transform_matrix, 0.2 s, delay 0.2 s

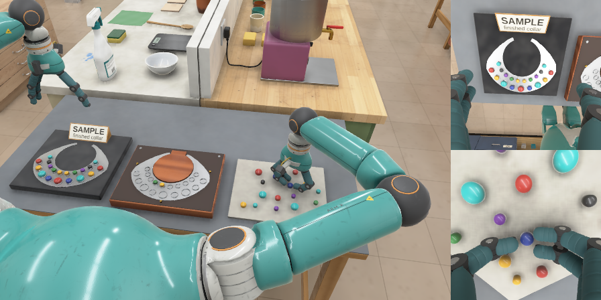R 479 -356 16, 0 0 -100, 55 84 0, 16, tips 0 -17 130, 12 16 131, -12 16 130. L 500 304 231, 0 0 -100, 0 -100 0, 126, tips 0 75 145, 12 -74 147, -12 -74 147. Base. Camera -206 -265 757, 73 11 -67, 15 -99 0
right matrix: -0.838 0.545 0.000 0.479 0.545 0.838 0.004 -0.356 0.002 0.003 -1.000 0.016; gripper: 0.016; thumb: 0.000 -0.017 0.130; index: 0.012 0.016 0.131; middle: -0.012 0.016 0.130
left matrix: 1.000 0.000 0.000 0.500 0.000 -1.000 0.000 0.304 0.000 0.000 -1.000 0.231; gripper: 0.126; thumb: 0.000 0.075 0.145; index: 0.012 -0.074 0.147; middle: -0.012 -0.074 0.147
base: 0.000 0.000 0.000

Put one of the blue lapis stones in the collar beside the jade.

right matrix: -0.838 0.545 0.000 0.479 0.545 0.838 0.003 -0.356 0.002 0.003 -1.000 0.006; gripper: 0.015; thumb: 0.000 -0.015 0.129; index: 0.012 0.014 0.131; middle: -0.012 0.014 0.130
left matrix: 1.000 0.000 -0.001 0.500 0.000 -1.000 0.000 0.304 -0.001 0.000 -1.000 0.231
